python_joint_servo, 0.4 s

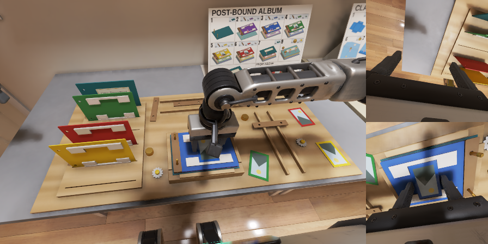R joints 78 38 -94 124 -104 86 -93, 330 -105 66, 0 0 -100, 1 100 0, 62. L joints 106 72 -97 89 -85 99 16, 434 435 215, 0 0 -100, -1 -100 0, 110. Torso joints 398. Base. Head -7 52. Camera 115 -9 464, 61 -8 -79, -12 -99 0
right.servo_j([1.362, 0.666, -1.636, 2.157, -1.819, 1.501, -1.623])
right.gripper.move(0.062)
left.servo_j([1.847, 1.259, -1.687, 1.555, -1.485, 1.722, 0.284])
left.gripper.move(0.110)
torso.move(0.398)
base.move(0.000, 0.000, 0.000)
head.move(-0.123, 0.905)

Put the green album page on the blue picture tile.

right.servo_j([1.371, 0.667, -1.628, 2.160, -1.805, 1.509, -1.622])
right.gripper.move(0.070)
